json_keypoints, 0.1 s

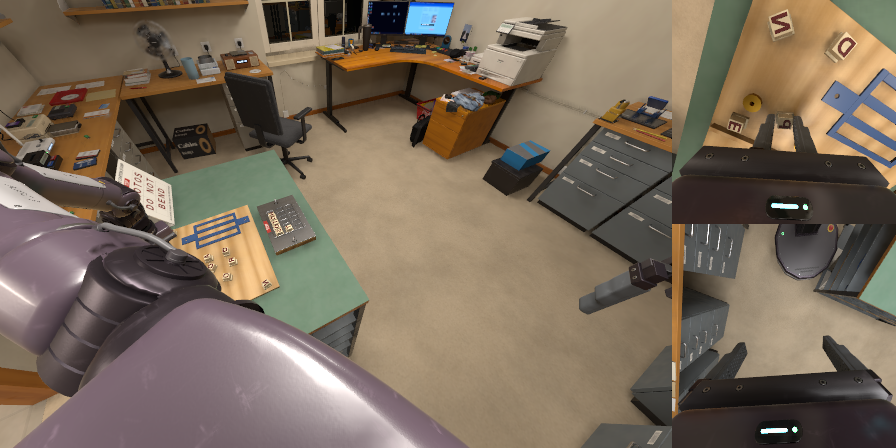R 386 -217 380, 0 0 -100, 0 100 0, 110. L 120 714 31, 0 0 -100, 100 -4 0, 26. Base. Head 35 50. Camera 116 47 661, 52 37 -77, 57 -82 0
{"right": {"points": [386.5, -217.4, 500.2, 386.3, -282.4, 380.2, 386.4, -152.4, 380.2]}, "left": {"points": [120.2, 713.5, 150.9, 143.2, 712.9, 30.9, 97.3, 714.9, 30.9]}, "base": [0.0, 0.0, 0.000], "head": [0.612, 0.873]}

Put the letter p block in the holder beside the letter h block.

{"right": {"points": [386.5, -217.2, 500.2, 386.4, -282.2, 380.2, 386.5, -152.2, 380.2]}, "left": {"points": [120.7, 713.7, 150.6, 137.1, 713.4, 30.6, 104.2, 714.8, 30.6]}, "head": [0.610, 0.873]}
